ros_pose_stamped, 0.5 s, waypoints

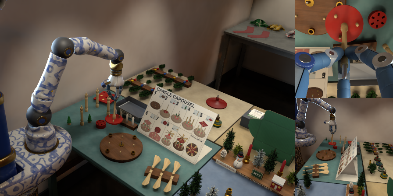R 488 -78 1002, 1 0 -100, 53 85 1, 4, tips 0 -9 146, 9 5 146, -9 5 146. Base. Camera -661 -1124 1937, 70 50 -51, 62 -78 9
pose: {position: {x: 0.4883, y: -0.0778, z: 1.0015}, orientation: {x: 0.276, y: 0.961, z: 0.002, w: 0.003}}
gripper: {position: 0.0035}
thumb: {thumb_x: 0.0000, thumb_y: -0.0088, thumb_z: 0.1456}
index: {index_x: 0.0086, index_y: 0.0052, index_z: 0.1457}
middle: {middle_x: -0.0091, middle_y: 0.0051, middle_z: 0.1461}
base: {forward: 0.0000, left: 0.0000, turn_left: 0.000}

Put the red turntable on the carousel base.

pose: {position: {x: 0.4435, y: -0.1695, z: 0.9833}, orientation: {x: 0.276, y: 0.961, z: 0.002, w: 0.002}}
gripper: {position: 0.0148}
thumb: {thumb_x: -0.0010, thumb_y: 0.0093, thumb_z: 0.1345}
index: {index_x: -0.0151, index_y: -0.0091, index_z: 0.1268}
middle: {middle_x: 0.0169, middle_y: -0.0090, middle_z: 0.1262}
